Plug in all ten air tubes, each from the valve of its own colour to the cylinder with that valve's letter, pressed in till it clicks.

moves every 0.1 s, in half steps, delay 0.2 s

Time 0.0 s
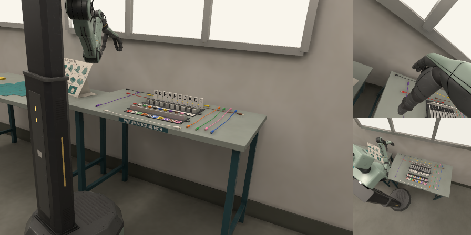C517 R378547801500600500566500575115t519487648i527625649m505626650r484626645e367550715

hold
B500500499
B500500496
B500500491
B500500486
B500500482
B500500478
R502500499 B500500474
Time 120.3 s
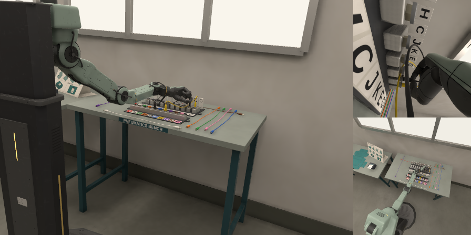C517 R532613701586538465545480587000t519547628i525565630m508554576r487551568e427590619

Rt503500498i500500498m500500507r500499506
Rt503490501i499511500m500497510r500496509
Rt502489502i498512501m500499506r500497509
R499502498t502489502i499511501m500500504r500499506
Rt500496500i499504501m499502507
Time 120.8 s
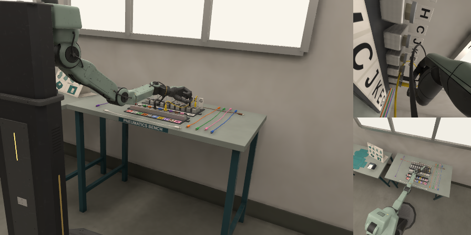C517 R532614700586537464545481587004t522539629i524574630m508551585r487548577e427591619

Ri500499500m499502508
Rt500500499i500499500
R492496503m500501503
R483492507t500499500i500501500
R477482509
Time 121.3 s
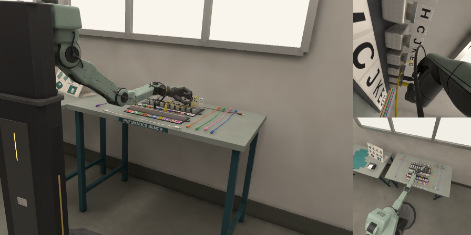C517 R531613701586537465545480587011t523535628i523578631m508553593r487548579e426591618

R475472510
R481458508m500500499
R491446504m500499498
R495440503m500499497
R494440502m500499497
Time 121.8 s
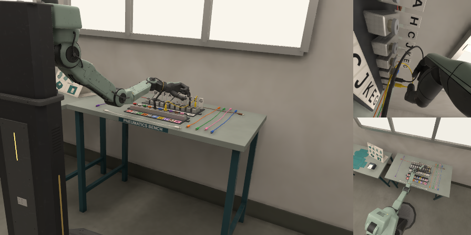C517 R526604702586537465544481587012t523534629i523578631m508553593r487548579e424592619

R492440503m500500498
R492444503
R497466502
hold
R500500500
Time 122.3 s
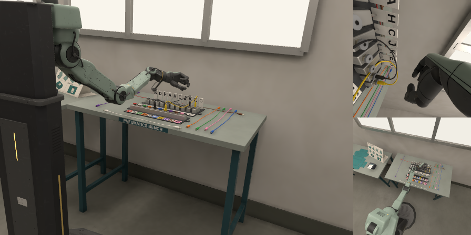C517 R524589703586537465545481587012t522534629i523578631m508553590r487548579e424589621

hold
R500496500
R502482496511506505500
R508468490521516510500
R518472476526522514500
R526482463530524516500
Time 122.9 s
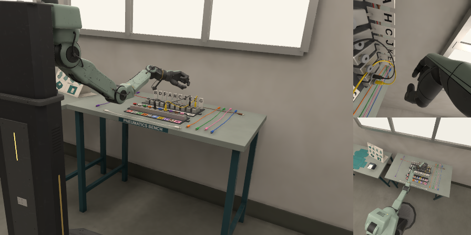C517 R525586702582543463550475583012t522534629i523578631m508553590r487548579e425587623

R534496450534526518500
R539504444536528517500
R542514440533528516500
R544518434533526516500
R548522429533526516500
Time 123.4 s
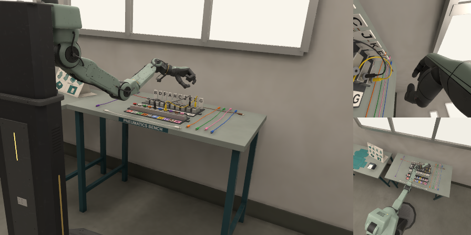C517 R533586690566565462571463560012t522534629i523578631m508553590r487548579e432584621

R549526426531528517500
R549528423531528517500
R549530423532528515500
R549532423532530515500
R549530423533528516500
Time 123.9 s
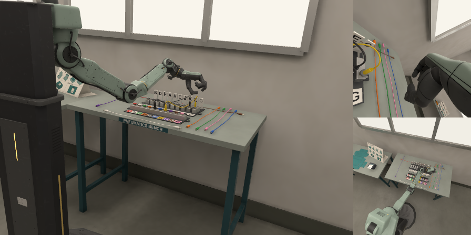C517 R546595668542587473590463523012t522534629i523578631m508553590r487548579e442585612

R546528425533528516500
R543528428533528516500
R539526433532528515500
R535522438532528515500
R531520445532526515500
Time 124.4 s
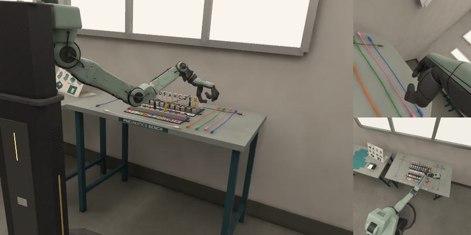C517 R558604648523597494596476487012t522534629i523578631m508553590r487548579e452586601

R528520449532526515500
R527518450532526515500
R524514457528522513500
R515508475514512507500
R504502492504504502500
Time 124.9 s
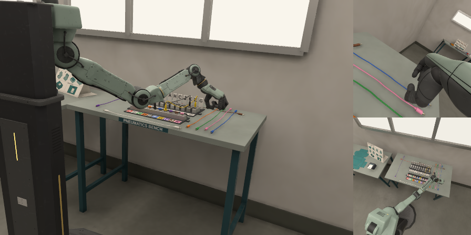C517 R565609635511597520591498459012t522534629i523578631m508553590r487548579e460584591

hold
hold
hold
B504500500
B512500500
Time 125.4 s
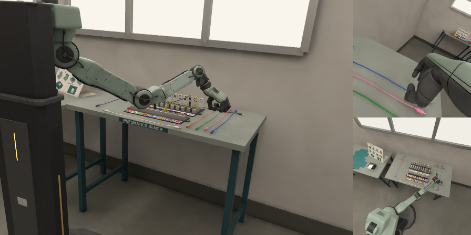C517 R566609635511597522590499457012t522534629i523578631m508553590r487548579e460584591

B522500500
B530500500
B537500500
B543500501
B548500501
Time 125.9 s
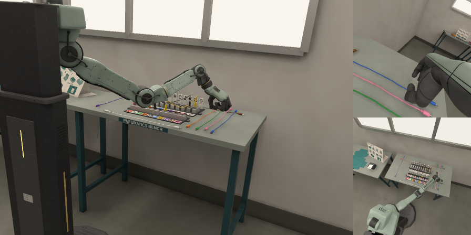C517 R571609647511597522591499458012t522534629i523578631m508553590r487548579e465584603

B553500500
B557500500
B559500501
B560500501
B559500501
